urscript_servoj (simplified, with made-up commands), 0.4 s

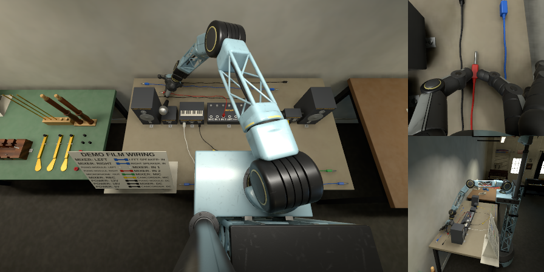R joints -13 85 21 69 25 16 -3, 756 470 22, 6 50 -87, 99 -12 0, 7, tips 0 -18 173, 30 117 163, 0 11 174, -30 117 163. Torso joints 789. Base. Head 0 69. Camera -5 203 1114, 36 0 -93, 0 -100 0
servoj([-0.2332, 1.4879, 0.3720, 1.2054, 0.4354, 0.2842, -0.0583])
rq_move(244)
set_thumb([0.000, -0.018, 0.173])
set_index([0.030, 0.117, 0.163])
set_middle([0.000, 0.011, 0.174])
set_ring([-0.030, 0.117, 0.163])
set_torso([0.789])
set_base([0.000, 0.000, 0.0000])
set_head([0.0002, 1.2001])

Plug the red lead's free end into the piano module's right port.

servoj([-0.2294, 1.4691, 0.3721, 1.2279, 0.4351, 0.2758, -0.0574])
rq_move(255)
set_thumb([0.000, 0.007, 0.162])
set_index([0.030, 0.104, 0.172])
set_middle([0.000, -0.023, 0.153])
set_ring([-0.030, 0.106, 0.171])
set_base([0.000, 0.000, -0.0002])
set_head([0.0004, 1.1980])
